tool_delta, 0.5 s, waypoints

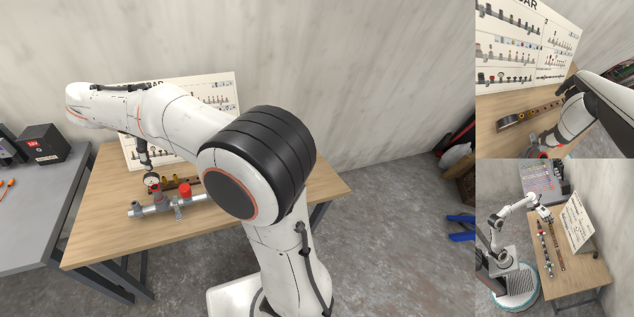R -256 468 504, 1 100 -1, 54 0 84, 77, tips 22 -1 177, 22 132 178, 8 62 106, -14 57 94, -31 56 85. Base. Camera 680, 0 70 72, 100 0 0

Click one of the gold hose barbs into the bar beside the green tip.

R540543566500501439467t499523500i499477500m500500500r500500500l500500499 B500500500
